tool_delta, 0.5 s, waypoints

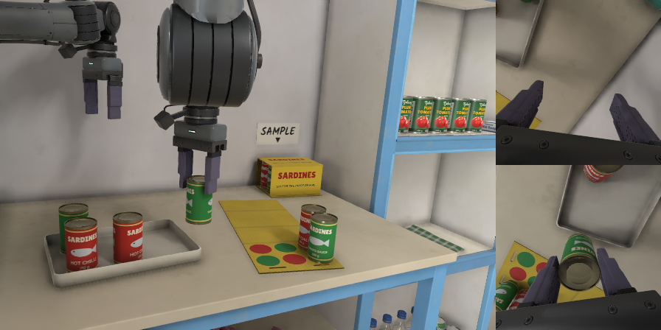R -85 221 784, -1 100 0, -86 0 51, 52. L -335 109 966, 0 100 0, -73 0 68, 94. Base. Camera 361, 1 22 98, 100 -6 0

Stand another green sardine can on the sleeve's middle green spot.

R400352508500500500490 L500500500
